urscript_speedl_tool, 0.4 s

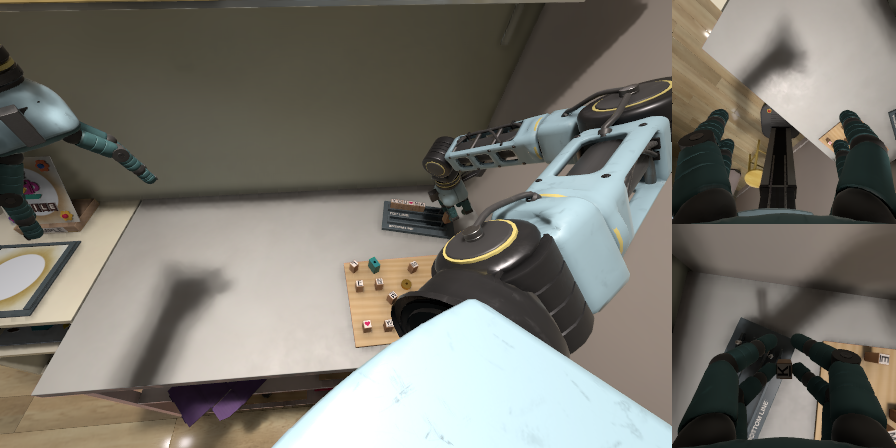R 338 545 522, 46 88 11, 23 0 -97, 13, tips 19 -14 131, 19 15 131, -19 16 131, -19 -16 132. L -320 234 255, 0 100 0, 68 0 74, 112, tips 19 66 131, 19 -66 131, -19 -66 131, -19 66 131. Base. Camera 1459, 0 76 65, 100 0 0

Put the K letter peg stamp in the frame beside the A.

speedl(in_tool([-0.013, -0.134, -0.002, -0.30, 0.02, 0.56]), a=5) # right
rq_move(225) # right
set_thumb([0.000, 0.000, 0.000]) # right
set_index([0.000, 0.000, 0.000]) # right
set_middle([0.000, -0.003, -0.004]) # right
set_ring([0.000, 0.001, -0.003]) # right
speedl(in_tool([0.000, 0.000, 0.000, 0.00, 0.00, 0.00]), a=5) # left
rq_move(0) # left
set_thumb([0.000, 0.000, 0.000]) # left
set_index([0.000, 0.000, 0.000]) # left
set_middle([0.000, 0.000, 0.000]) # left
set_ring([0.000, 0.000, 0.000]) # left
set_base([0.000, 0.000, 0.000])
